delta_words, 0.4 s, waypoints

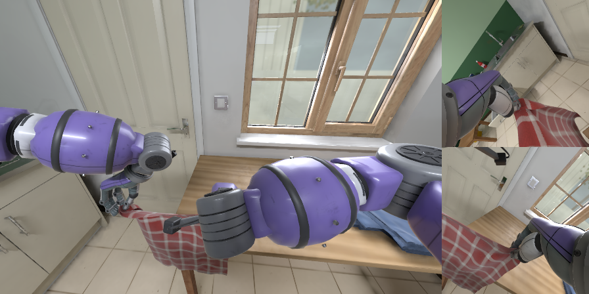R -1 351 269, 1 98 19, 6 -19 98, 0, tips 12 43 124, 21 49 125, 2 49 126, -12 47 122. L -276 351 289, -14 97 -20, 97 10 -21, 0, tips 17 -45 122, 21 -58 125, 4 -59 125, -12 -53 122. Base. Head 6 28. Camera 1394, 0 48 88, 100 0 0

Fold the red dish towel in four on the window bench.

R right 1 down 35 away 16 tipaway 0t506529486i497482492m503489494r500501500 L down 35 away 17 tipnear 2 ccw 8t501480490i499517493m501508496r500500500 B500500500 E499500
